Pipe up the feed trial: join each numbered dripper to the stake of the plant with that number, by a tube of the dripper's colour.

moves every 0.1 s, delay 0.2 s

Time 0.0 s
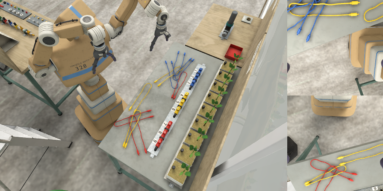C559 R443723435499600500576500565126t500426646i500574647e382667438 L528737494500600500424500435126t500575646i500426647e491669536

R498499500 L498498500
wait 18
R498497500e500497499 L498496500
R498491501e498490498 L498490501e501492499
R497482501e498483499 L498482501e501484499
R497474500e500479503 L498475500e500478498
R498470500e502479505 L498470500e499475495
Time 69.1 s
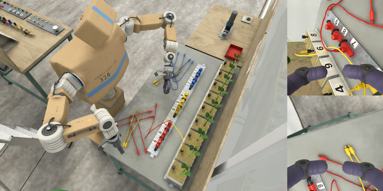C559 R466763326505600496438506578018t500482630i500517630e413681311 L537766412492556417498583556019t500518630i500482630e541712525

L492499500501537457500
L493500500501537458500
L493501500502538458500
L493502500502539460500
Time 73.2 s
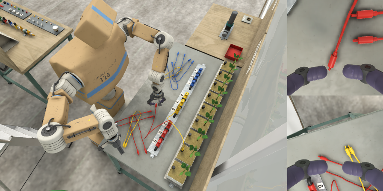C559 R465763325505600496438506578018t500482630i500517630e413681311 L523799412500600500402500479019t500518630i500482630e529693454

L499514501499502500500
L500509501
L500506501500500500500
hold
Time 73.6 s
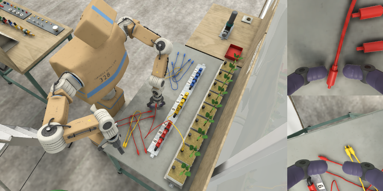C559 R465763325505600496438506578018t500482630i500517630e413681311 L523809411500600500401500487019t500518630i500482630e528701452

hold
L500500502t500495498i500508497
L500500503t500486492i500521488
Lt500478485i500531475
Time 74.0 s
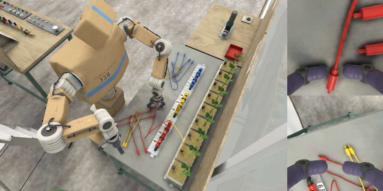C559 R465763326505600496438506578018t500482630i500517630e414681311 L523811411500600500401500487018t500517630i500483630e528703452

Lt500477483i500532472
Lt500481488i500527479
Li500528478
Lt500480487i500530475
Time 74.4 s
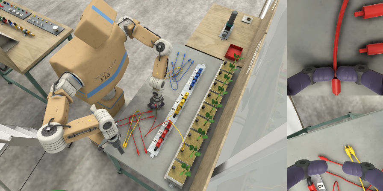C559 R465763326505600496438506578018t500482630i500517630e414681311 L523811411500600500401500487001t500509626i500491626e528703452

Lt500478484i500532471
Lt500477482i500534468
Lt500477481i500535467
hold
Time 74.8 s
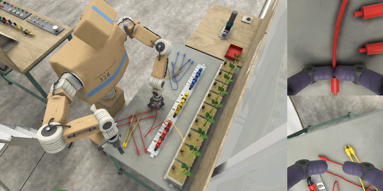C559 R465763326505600496438506578018t500482630i500517630e413681311 L523811411500600500401500487000t500507627i500491628e528703452

hold
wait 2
L499499502
L499497502
L500490501499498500500
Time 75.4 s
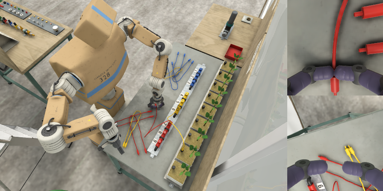C559 R465763326505600496438506578018t500482630i500517630e414681311 L523811411500600500401500487000t500507628i500491629e528703452

L502482501498493499500t500476479i500536464
L507470501495480498500
L512462501491465498500
L516462501488454499500t500475477i500536463
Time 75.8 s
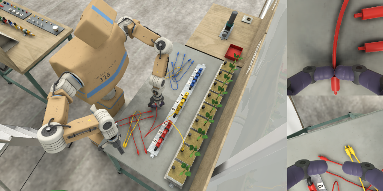C559 R465763325505600496438506578018t500482630i500517630e414681311 L523807411500600499401500483000t500507629i500491630e529700453

L518466501486448501500
L519469500484446504500
L519472500483445506500
L519475500482446508500
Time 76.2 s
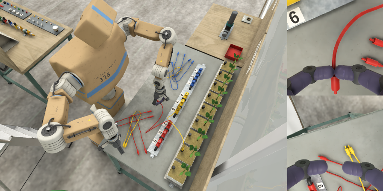C559 R465763326505600496438506578018t500482630i500517630e413681311 L530793411507599485428495431000t500507629i500491630e536693465

L518477500480447511500e511502532
L519478501479447513500
L519479501478449515500
L519480500478450518500
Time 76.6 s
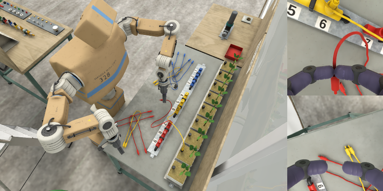C559 R465763325505600496438506578018t500482630i500517630e413681311 L538782410514593468497468405000t500507629i500491630e542693479

L520481500476450520500
L519482499475451522500
L519484499475453523500
L519485499474454525500e502513523
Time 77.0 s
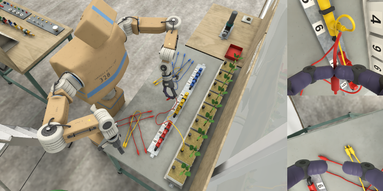C559 R465763326505600496438506578018t500482630i500517630e413681311 L546774409522585452566451443000t500507629i500491630e545697493

L520486499473455526500
L519488499472457527500
L519489499471458528500
L520490499470459529500
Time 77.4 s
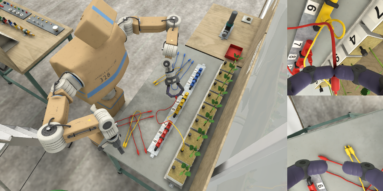C559 R465763326505600496438506578018t500482630i500517630e413681311 L555768408531574440595472514000t500507629i500491630e546703503

L520491499469461530500
L519492499468463530500e496522514
L519493499466463531500e495522511
L520495499465465532500
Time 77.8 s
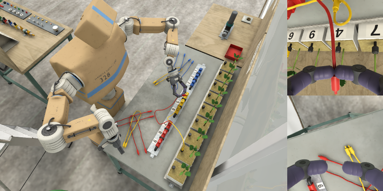C559 R465763326505600496438506578018t500482630i500517630e413681311 L564764407541561432571526566000t500507629i500491630e545712510

L520497499464466532500
L520498498462468532500
L520499497461470532500
L520500498460472531500e489531498
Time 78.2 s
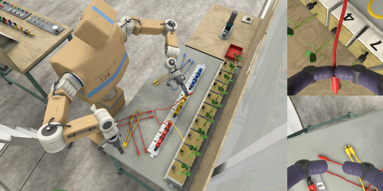C559 R465763326505600496438506578018t500482630i500517630e413681311 L573762406552548429512578561000t500507629i500491630e542721514

L521501498458473531500e488531494
L521502497456476530500e487532490
L522503496455478529500e484534486
L523503495454481528500e482534481
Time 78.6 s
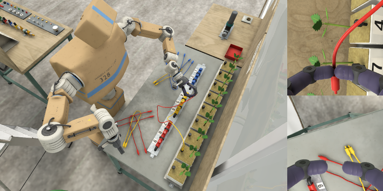C559 R465763326505600496438506578018t500482630i500517630e413681311 L582762405563534430456590504000t500507629i500491630e538734514

L524505494452484528500e480534476
L525507492453488524500e480531470
L525509490457491520500
L521509489468495512500
